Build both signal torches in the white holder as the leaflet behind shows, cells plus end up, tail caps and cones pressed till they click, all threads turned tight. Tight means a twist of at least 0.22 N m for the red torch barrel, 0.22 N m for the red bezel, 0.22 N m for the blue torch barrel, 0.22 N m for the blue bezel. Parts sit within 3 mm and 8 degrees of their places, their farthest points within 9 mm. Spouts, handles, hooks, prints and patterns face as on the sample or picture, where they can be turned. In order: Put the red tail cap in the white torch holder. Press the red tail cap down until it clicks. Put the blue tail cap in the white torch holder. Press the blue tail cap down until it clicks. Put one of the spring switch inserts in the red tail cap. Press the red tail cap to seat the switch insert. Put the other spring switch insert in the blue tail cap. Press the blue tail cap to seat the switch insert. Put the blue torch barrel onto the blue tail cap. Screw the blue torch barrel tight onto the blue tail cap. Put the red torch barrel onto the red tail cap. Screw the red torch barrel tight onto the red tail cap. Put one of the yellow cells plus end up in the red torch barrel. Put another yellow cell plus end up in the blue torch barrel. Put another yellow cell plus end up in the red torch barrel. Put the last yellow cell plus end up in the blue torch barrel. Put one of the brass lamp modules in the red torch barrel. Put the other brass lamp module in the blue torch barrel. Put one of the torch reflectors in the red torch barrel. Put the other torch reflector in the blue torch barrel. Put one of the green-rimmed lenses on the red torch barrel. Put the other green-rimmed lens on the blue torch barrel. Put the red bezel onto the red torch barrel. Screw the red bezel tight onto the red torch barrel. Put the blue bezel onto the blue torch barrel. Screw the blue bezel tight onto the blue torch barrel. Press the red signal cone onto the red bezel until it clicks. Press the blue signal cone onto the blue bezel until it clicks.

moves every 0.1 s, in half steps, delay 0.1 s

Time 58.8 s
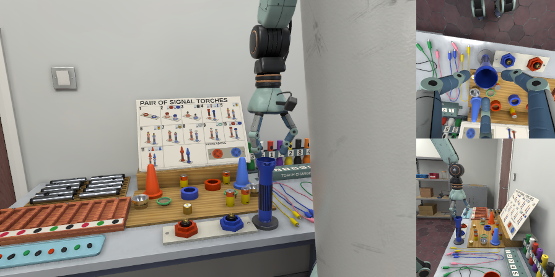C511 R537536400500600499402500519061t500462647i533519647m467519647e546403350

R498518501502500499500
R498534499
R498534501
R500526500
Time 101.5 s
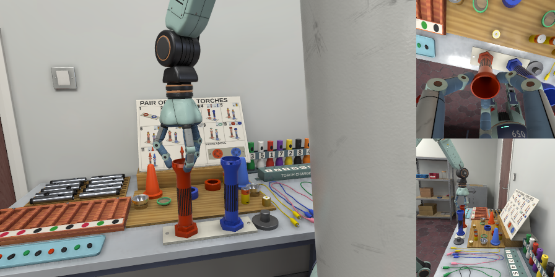C511 R486540389500600500598500480044t500470646i526515646m475515646e524409351

R500500500500550500500
R500500500500522500500
hold
hold
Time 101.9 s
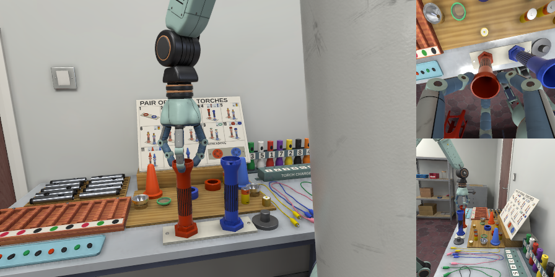C511 R486540389500600500587500451044t500470646i526515646m475515646e524409351

Rt500511496i486492494m512492495
R501502502500498500500t500504499i495497499m504497499
R501500502500494500500t500499500i501500500m499501500
R500500500500486500500t500497500i503501500m498502500
R500500500500464500500t500495500i505502500m496503500
R500500500500440500500t500494500i506503500m495503500
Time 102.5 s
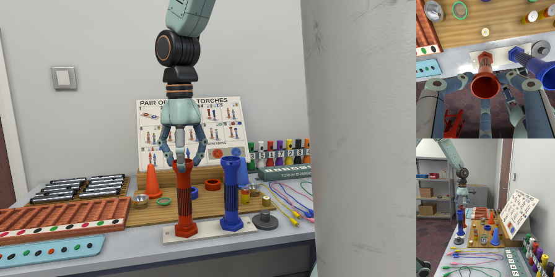C511 R486540389500600500589500455048t500468647i527516647m472515647e524409351

R498500501500414500500t500496500m496503500
R500500500500394500500t500499500i502501500m498501500
R500500500500386500500
R500500500500386500500
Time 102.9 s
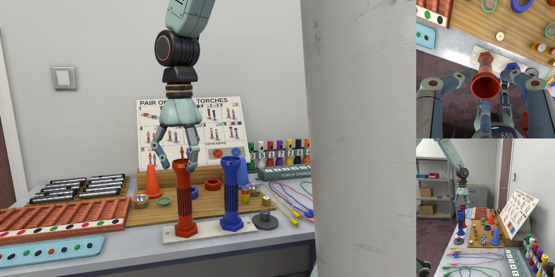C511 R486540389500600500599500515059t500462647i532519647m468519647e524409351

R500500500502384499500
R500500500502384499500
R500500500500386500500
R500500500499384498500
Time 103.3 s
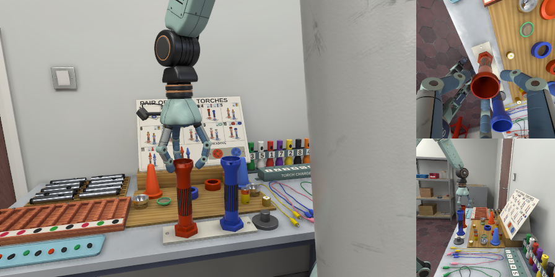C511 R486540389500600501552499585058t500463647i532518647m468518647e524409351

R501500502499386498500
R500500500500386500500
R500500500500386500500
R500500500500388500500
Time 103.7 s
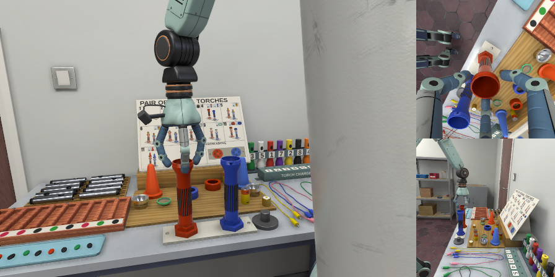C511 R486540389500600500467500595058t500463647i532518647m468518647e524409351

R500500500499384498500
R500500500499386498500
R500500500500386500500
R500500500500386500500
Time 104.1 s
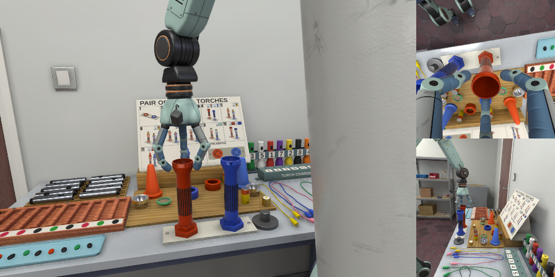C511 R486540389501600500407501536058t500463647i532518647m468518647e524409351

R500500500500386500500
R500500500500388500500
R500500500500386500500
R500500500500386500500
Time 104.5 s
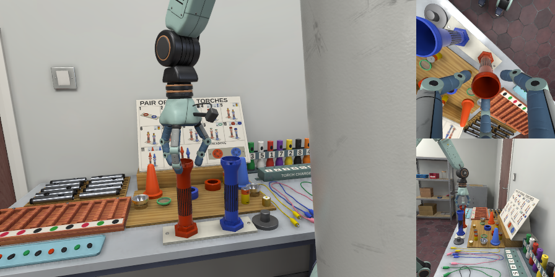C511 R486540389500600500412500452058t500463647i532518647m468518647e524409351

R500500500502384499500
R500500500502384499500
R500500500499386498500
R500500500499388498500
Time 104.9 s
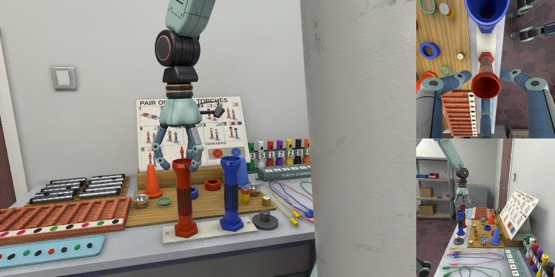C511 R486540389500600500479500402058t500463647i532518647m468518647e524409351

R500500500500410500500
R500500500500434500500
R500500500500466500500
hold
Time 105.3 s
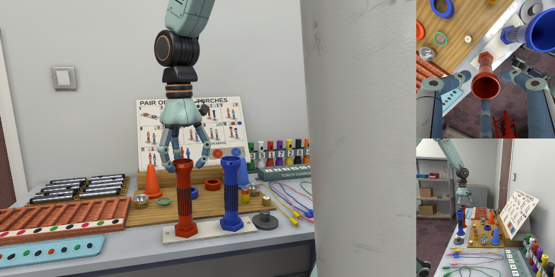C511 R486540389501600500546500411058t500463647i532518647m468518647e524409351

hold
Rt500505500i495498500m504498500
hold
Rt500505500i495498500m504498500
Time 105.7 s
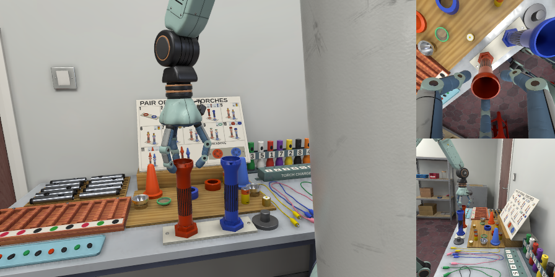C511 R486540389501600500550500414057t500464647i532518647m468518647e524409351

Rt500505500i495497500m504498500
Rt500505500i496497500m504498500
Rt500501500i499499500m501500500
Rt500506498i492495497m508495497
Rt500511496i485491494m515491494
R500500500500504500500t500516494i480488491m520488491
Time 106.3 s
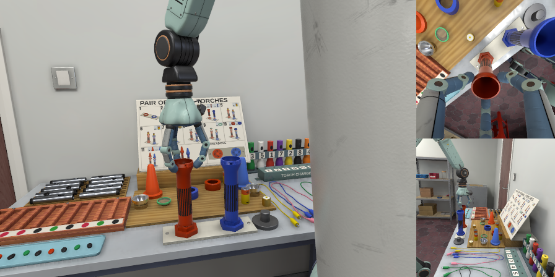C511 R486540389501600500550500413047t500469647i527516647m472516647e524409351

R500500500500524500500
R500500500500550500500m518489492
R500500500500582500500i481490491
R500500500500604500500
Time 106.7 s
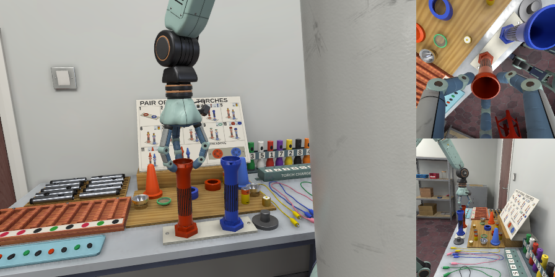C511 R486540389501600500533500406044t500470646i526515646m474516646e524409351

R500500500501614502500
R500500500501618502500
R500500500500616500500
R500500500500616500500
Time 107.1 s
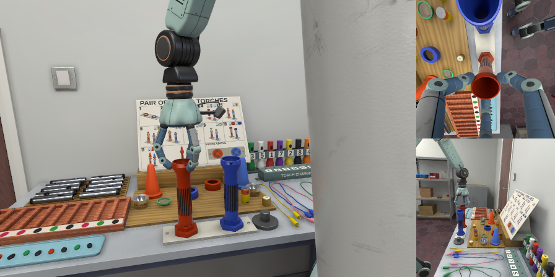C511 R486540389500600500452500412044t500470646i525515646m474516646e524409351

R500500500500616500500
R501500502500616500500
R499500502501618502500
R500500500501618502500
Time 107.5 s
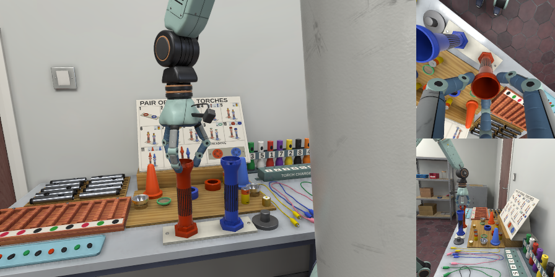C511 R486540389501600500402501481044t500470646i526515646m474516646e524409351

R501500502501618502500
R501500502500618500500
R501500502500618500500
R501500502501618502500
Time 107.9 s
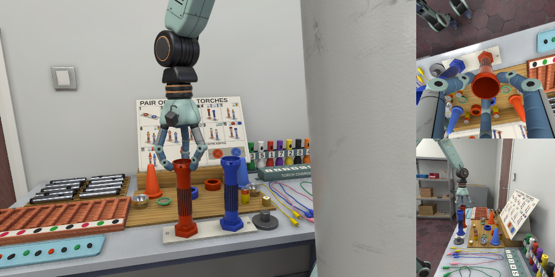C511 R486540389501600500423501564044t500470646i526515646m474516646e524410351

R501500502501618502500m517488492
R501500502500616500500
R501500502500616500500
R500500500501618502500
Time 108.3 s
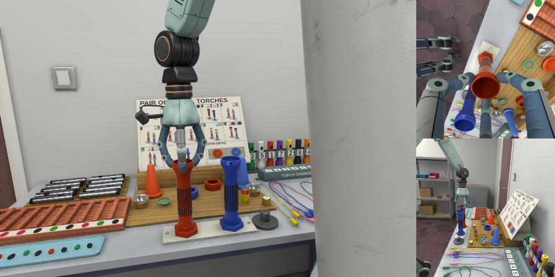C511 R486540389501600500501500600044t500470646i526514646m474515646e524410351

R502500499501616502500
R502500499500616500500
R500500500500616500500
R500500500500618500500
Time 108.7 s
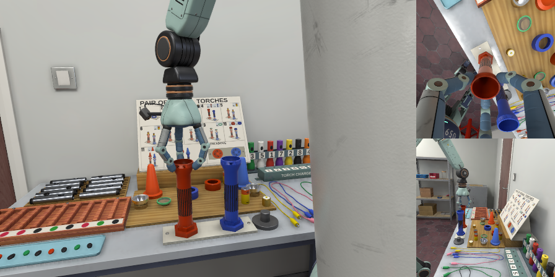C511 R486540389500600500578500563044t500470646i525515646m474515646e524410351

R500500500500618500500
R500500500500614500500
R500500500500592500500
R500500500500566500500
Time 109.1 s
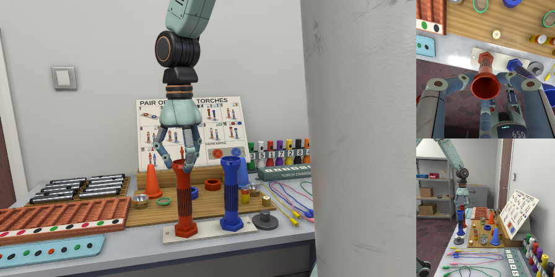C511 R486540389500600500598500480044t500470646i525515646m473515646e524410351

R500500500499534498500
R500500500499512498500
hold
hold
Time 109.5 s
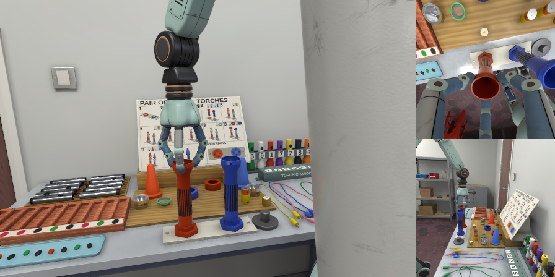C511 R486540389501600500587499450044t500470646i525515646m473515646e524410351

R500500500500498500500t500508498i490495497m509494497
Rt500501500i500500501m501500500
R500500500500494500500t500498500i502501500m498501500
R500500500500486500500t500496500i504502500m497502500
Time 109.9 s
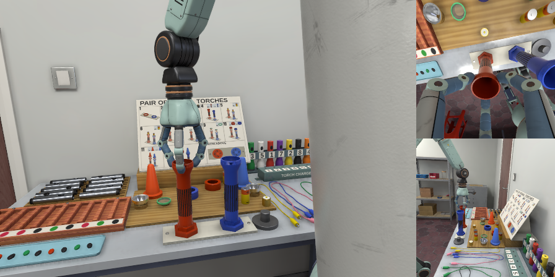C511 R486540389500600500587500451046t500469647i526516647m472516646e524410351

R500500500500464500500t500495500m497502500
R500500500500440500500i503501500
R500500500500414500500i503501500
R500500500500394500500t500499500
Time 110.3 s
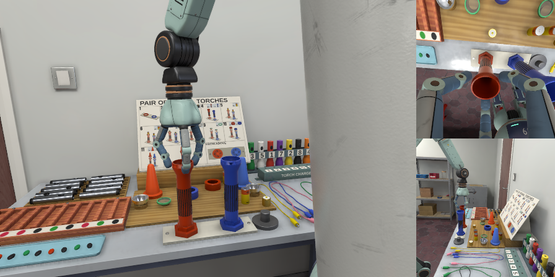C511 R486540389500600500599500484054t500465647i530517647m469518646e524410351

R500500500500386500500t500499500
R500500500500388500500m499501500
R500500500500386500500
R500500500500386500500
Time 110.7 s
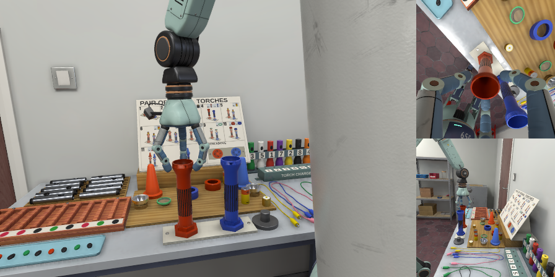C511 R486540389500600500577500564056t500464647i531518647m469518646e524410351

R500500500500386500500
R500500500500384500500
R500500500500384500500
R500500500500384500500
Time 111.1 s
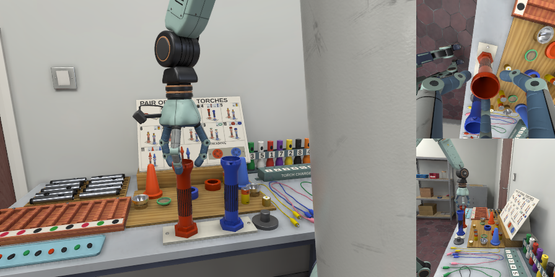C511 R486540389500600500501500600057t500464647i531518647m468519646e524410351

R500500500500384500500
R500500500500386500500
R500500500501386498500
R500500500501388498500
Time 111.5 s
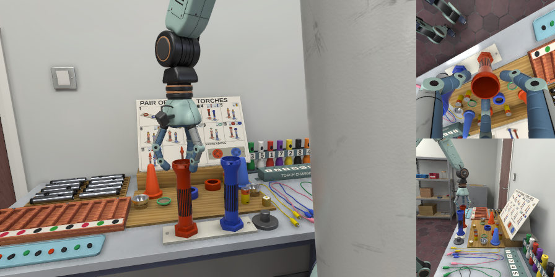C511 R486540389500600500424500565057t500464647i531518647m468519646e524410351

R500500500500384500500
R500500500500384500500
R500500500500384500500
R500500500499386498500
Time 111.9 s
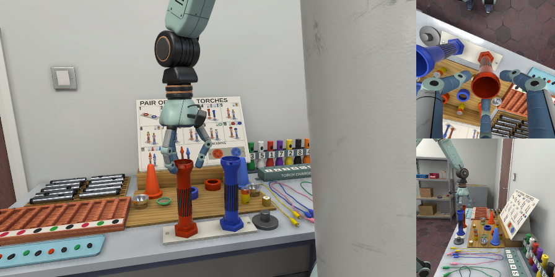C511 R486540389500600500401500483057t500464647i531518647m468519646e524410351

R501500502499386498500
R500500500500386500500
R500500500500384500500
R500500500500386500500
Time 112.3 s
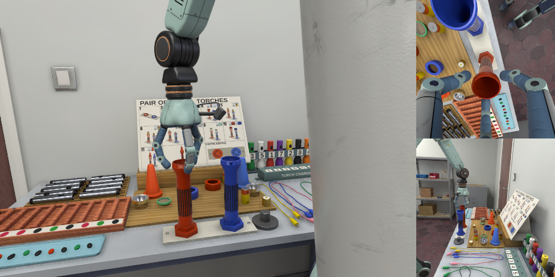C511 R486540389500600500450500414057t500464647i531518647m468519646e524410351

R500500500500386500500
R500500500500390500500
R500500500500410500500
R500500500500434500500
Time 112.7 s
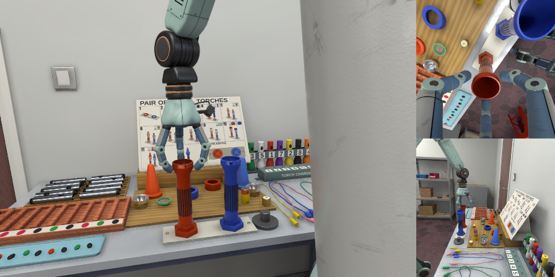C511 R486540389500600500530500405057t500464647i531518647m468519646e524410351

R500500500500466500500
R500500500500490500500
hold
hold
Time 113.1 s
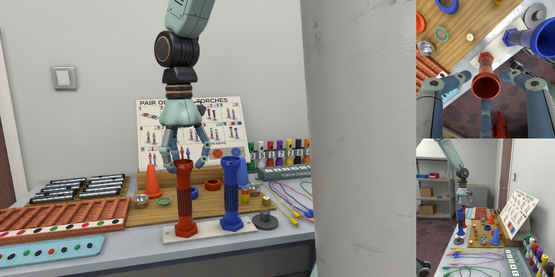C511 R486540389500600500550500413057t500464647i531518647m468519646e524410351

Rt500505500i496498500m504497500
hold
Rt500505500i496498500
Rt500505500i496498500m504498500
Rt500505500i496498500m504498500
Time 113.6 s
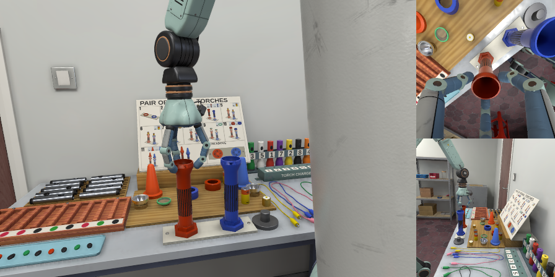C511 R486540389500600500550500413048t500469647i528516647m472516647e524410351

Rt500501500i499499500m501499500
Rt500506498i491495497m508495497
Rt500512495i484491493m516491493
Rt500516494i480489491m520489491
hold
R502500499500512500500
R502500499500536500500
R500500500500566500500
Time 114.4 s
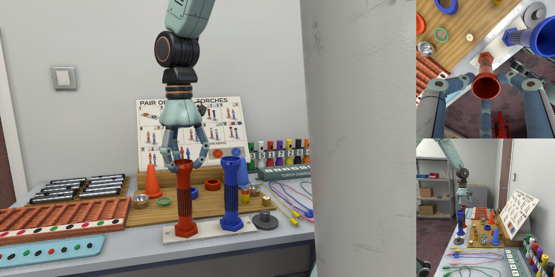C511 R486541389500600500547500412044t500471646i526515646m473515646e524410351

R500500500500594500500
R500500500500612500500
R500500500500616500500
R500500500500618500500
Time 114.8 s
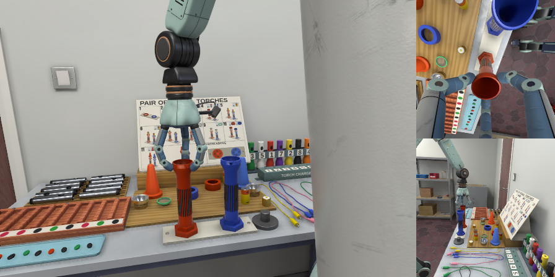C511 R486541389500600500484500401044t500471646i526515646m474516646e524410351

R500500500500616500500
R500500500500616500500
R500500500500616500500
R500500500500616500500
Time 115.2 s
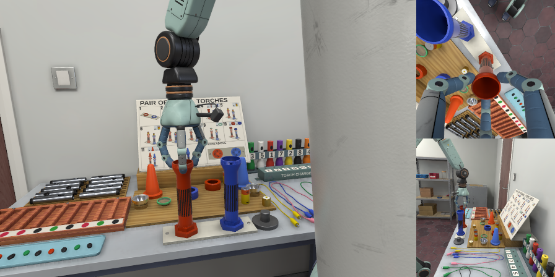C511 R486541389501600500413501451044t500471646i526515646m474516646e524410351

R498500501501616502500
R498500501501618502500
R500500500500618500500
R501500502500618500500
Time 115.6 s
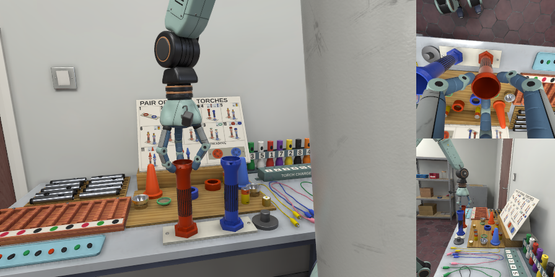C511 R486541389500600500406500535044t500471646i526515646m474515646e524410351

R501500502501616502500m518489493
R501500502501618502500
R501500502500618500500
R501500502500618500500
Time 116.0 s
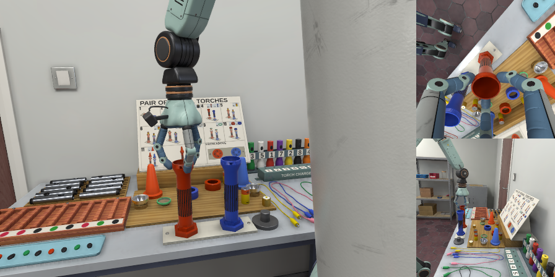C511 R486541389501600500469500595044t500471646i527515646m474515646e524410351

R501500502501618502500
R501500502501618502500
R501500502500616500500i480491492m517489492
R501500502500616500500
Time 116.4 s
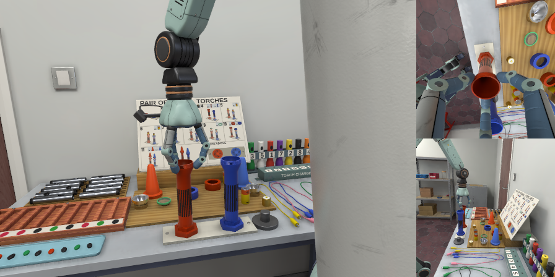C511 R486541389500600500554500584044t500471646i526514646m474515646e524410351

R500500500500618500500
R502500499500618500500
R502500499502616499500
R500500500502604499500
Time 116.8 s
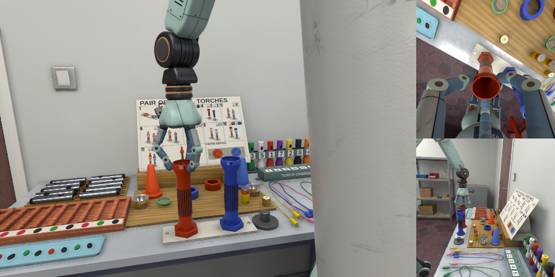C511 R486541389500600499599500511044t500471646i526515646m473515646e523410351

R500500500500580500500
R502500499500550500500
R502500499500522500500
R500500500
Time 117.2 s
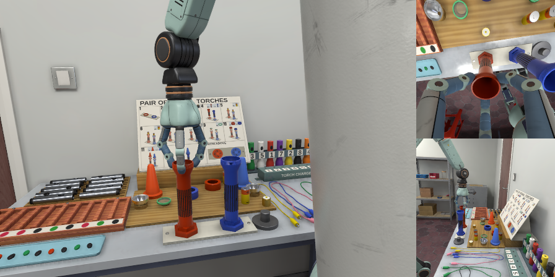C511 R486541389500600500588500452044t500471646i526515646m473514646e524410351

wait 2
Rt500508498i490495497m510495497
R500500500502498499500t500499500i500499500m501500500
R500500500502494499500t500498500i502501500m498501500
R500500500500486500500t500496500i504502500m497502500
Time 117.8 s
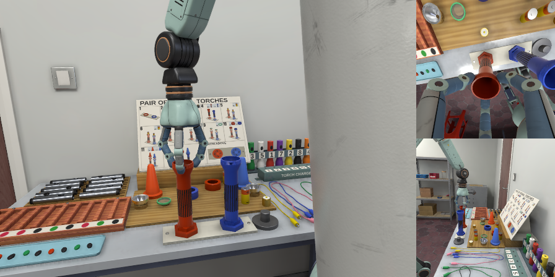C511 R486541389500600500587500451045t500470647i526516647m472515646e524410351

R500500500500464500500t500494500i505503500m496503500
R500500500500438500500m496504500
R500500500500412500500i503501500m498502500
R500500500500394500500t500499500
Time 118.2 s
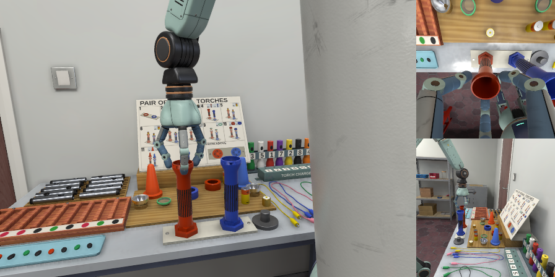C511 R486541389500600500597500476056t500464647i531518647m468517646e524410351

R500500500500386500500
R500500500500384500500
R501500502500384500500
R500500500499384498500
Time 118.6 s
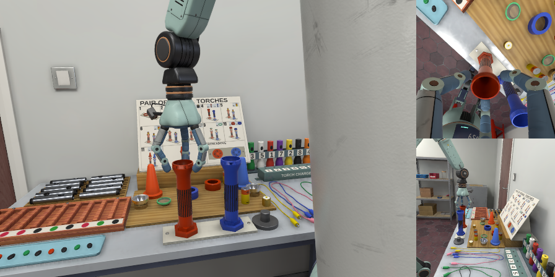C511 R486541389500600500583500556058t500463647i532518647m468518646e524410351

R500500500499382498500
R500500500500382500500
R500500500500384500500
R500500500500388500500
